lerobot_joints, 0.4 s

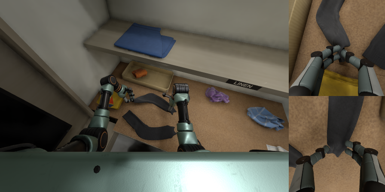R joints 8 -8 93 -7 -98 25, 474 -188 846, 6 2 -100, 91 -42 5, 40, tips 0 -28 145, 12 28 146, -12 29 146. L joints 20 -4 75 25 -90 -10, 542 93 861, 7 -49 -87, -97 17 -17, 0, tips 0 18 144, 12 1 145, -12 3 144. Torso joints 810. Base. Head 0 58. Camera 122 0 1557, 53 0 -85, 0 -100 0
{"right_j1.pos": 7.8, "right_j2.pos": -7.8, "right_j3.pos": 93.3, "right_j4.pos": -6.8, "right_j5.pos": -97.5, "right_j6.pos": 24.7, "right_grip.pos": 32, "right_thumb_x.pos": 0.0, "right_thumb_y.pos": -28.5, "right_thumb_z.pos": 145.1, "right_index_x.pos": 11.5, "right_index_y.pos": 28.3, "right_index_z.pos": 146.4, "right_middle_x.pos": -11.5, "right_middle_y.pos": 28.6, "right_middle_z.pos": 146.4, "left_j1.pos": 19.8, "left_j2.pos": -4.0, "left_j3.pos": 75.1, "left_j4.pos": 25.4, "left_j5.pos": -89.8, "left_j6.pos": -10.3, "left_grip.pos": 0, "left_thumb_x.pos": 0.0, "left_thumb_y.pos": 17.7, "left_thumb_z.pos": 143.5, "left_index_x.pos": 11.5, "left_index_y.pos": 1.4, "left_index_z.pos": 144.7, "left_middle_x.pos": -11.5, "left_middle_y.pos": 3.1, "left_middle_z.pos": 144.3, "t1.pos": 810.3, "forward.pos": 0.0, "left.pos": 0.0, "turn_left.pos": 0.0, "pan.pos": 0.0, "tilt.pos": 58.0}

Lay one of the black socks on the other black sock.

{"right_j1.pos": 8.1, "right_j2.pos": -7.3, "right_j3.pos": 90.2, "right_j4.pos": -5.8, "right_j5.pos": -94.6, "right_j6.pos": 26.3, "right_grip.pos": 26, "right_thumb_x.pos": 0.0, "right_thumb_y.pos": -26.3, "right_thumb_z.pos": 145.2, "right_index_x.pos": 11.5, "right_index_y.pos": 25.3, "right_index_z.pos": 146.4, "right_middle_x.pos": -11.5, "right_middle_y.pos": 25.6, "right_middle_z.pos": 146.4, "left_j1.pos": 19.8, "left_j2.pos": -4.0, "left_j3.pos": 75.1, "left_j4.pos": 25.4, "left_j5.pos": -89.8, "left_j6.pos": -10.3, "left_grip.pos": 0, "left_thumb_x.pos": 0.0, "left_thumb_y.pos": -2.1, "left_thumb_z.pos": 134.0, "left_index_x.pos": 11.5, "left_index_y.pos": 15.6, "left_index_z.pos": 136.1, "left_middle_x.pos": -11.5, "left_middle_y.pos": 17.3, "left_middle_z.pos": 135.7, "t1.pos": 810.4, "forward.pos": 0.0, "left.pos": 0.0, "turn_left.pos": 0.0, "pan.pos": 0.0, "tilt.pos": 58.0}
